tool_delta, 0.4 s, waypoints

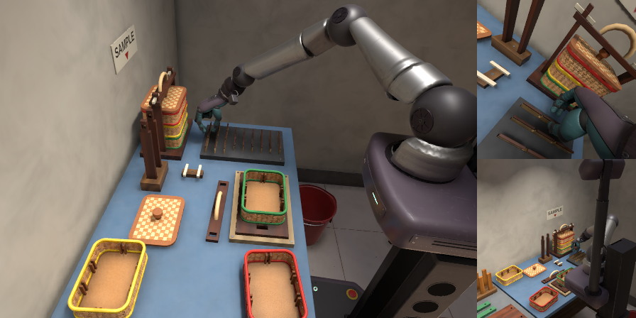R -67 646 953, 0 100 -1, -100 0 4, 17, tips 15 31 124, 24 63 125, 6 63 125, -10 40 66, -21 39 60. Base. Camera 717, 4 63 77, 100 -6 0

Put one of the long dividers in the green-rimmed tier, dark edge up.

R493504530499499501501t500500500i500500500m500500500r500500500l500500500
